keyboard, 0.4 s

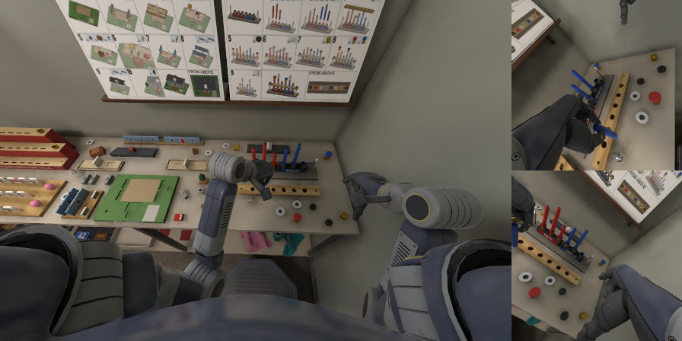R 282 469 217, 0 100 0, 3 0 100, 72, tips 15 -12 123, 15 106 124, 6 43 74, -10 40 67, -22 39 60. L 26 538 300, 0 100 -1, -71 -1 -71, 3, tips 15 -35 124, 16 -60 125, 7 -45 62, -10 -43 56, -22 -42 51. Base. Camera 700, 0 83 56, 100 0 0

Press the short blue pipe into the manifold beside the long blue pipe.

R> x1 L> d83 r8 w41 e3 x3
